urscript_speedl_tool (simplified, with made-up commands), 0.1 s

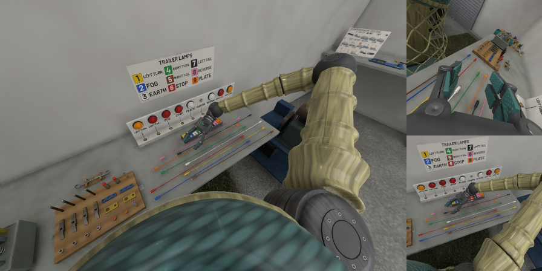R -68 581 450, -60 45 -67, -80 -23 56, 62. Base. Head -26 49. Camera 746, 0 76 66, 100 0 0

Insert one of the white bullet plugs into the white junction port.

speedl(in_tool([-0.172, -0.077, 0.137, -0.43, 0.22, 0.82]), a=5)
rq_move(114)
set_base([0.000, 0.000, 0.00])
set_head([0.00, 0.00])
